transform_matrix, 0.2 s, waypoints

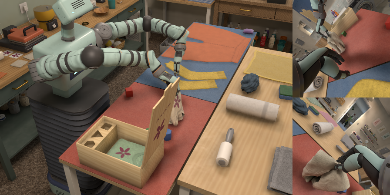R 608 45 155, 18 0 -98, 98 1 18, 1, tips 12 29 105, 18 43 106, 4 44 106. L 521 276 122, 3 -8 -100, -34 94 -9, 31, tips 13 -18 104, 18 -61 105, 3 -61 105. Base. Camera 1076 -1083 1004, -39 71 -58, 89 46 -3
right matrix: -0.005 0.984 0.176 0.608 1.000 0.005 0.002 0.045 0.001 0.176 -0.984 0.155; gripper: 0.001; thumb: 0.012 0.029 0.105; index: 0.018 0.043 0.106; middle: 0.004 0.044 0.106
left matrix: -0.940 -0.339 0.032 0.521 -0.340 0.937 -0.081 0.276 -0.003 -0.087 -0.996 0.122; gripper: 0.031; thumb: 0.013 -0.018 0.104; index: 0.018 -0.061 0.105; middle: 0.003 -0.061 0.105
base: 0.000 0.000 0.000

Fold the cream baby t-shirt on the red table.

right matrix: 0.002 0.985 0.173 0.588 1.000 -0.003 0.006 0.046 0.006 0.173 -0.985 0.137; gripper: 0.000; thumb: 0.016 0.057 0.093; index: 0.015 0.025 0.097; middle: 0.004 0.035 0.101
